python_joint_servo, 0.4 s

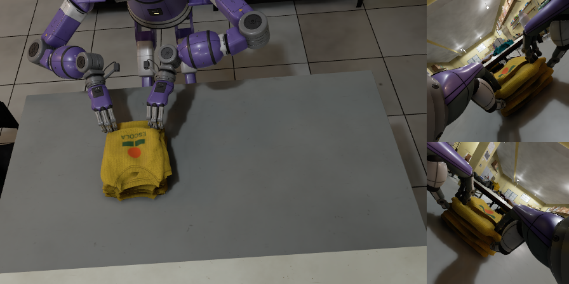R joints 67 47 -38 129 -163 63 -134, 567 -130 80, 46 12 -88, 85 23 48, 28, tips 15 26 124, 21 69 125, 4 68 126, -13 65 122. L joints 122 37 -102 124 12 -71 93, 567 12 81, 46 -12 -88, -85 23 -48, 28, tips 15 -25 125, 21 -69 125, 4 -68 125, -13 -67 122. Torso joints 276. Base. Camera 1464 228 1237, -57 -2 -82, 5 100 -6
right.servo_j([1.171, 0.828, -0.662, 2.253, -2.839, 1.103, -2.347])
right.gripper.move(0.028)
right.move_thumb(0.015, 0.026, 0.124)
right.move_index(0.021, 0.069, 0.125)
right.move_middle(0.004, 0.068, 0.126)
right.move_ring(-0.013, 0.065, 0.122)
left.servo_j([2.126, 0.638, -1.784, 2.165, 0.206, -1.242, 1.622])
left.gripper.move(0.028)
left.move_thumb(0.015, -0.025, 0.125)
left.move_index(0.021, -0.069, 0.125)
left.move_middle(0.004, -0.068, 0.125)
left.move_ring(-0.013, -0.067, 0.122)
torso.move(0.276)
base.move(0.000, 0.000, 0.000)

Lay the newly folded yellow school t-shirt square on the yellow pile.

right.servo_j([1.194, 0.833, -0.667, 2.266, -2.791, 1.153, -2.353])
right.gripper.move(0.029)
right.move_thumb(0.015, 0.024, 0.124)
right.move_index(0.021, 0.069, 0.126)
right.move_middle(0.004, 0.070, 0.125)
right.move_ring(-0.013, 0.069, 0.122)
left.servo_j([2.138, 0.637, -1.776, 2.178, 0.260, -1.254, 1.607])
left.gripper.move(0.032)
left.move_thumb(0.015, -0.024, 0.124)
left.move_middle(0.005, -0.072, 0.124)
left.move_ring(-0.013, -0.070, 0.122)
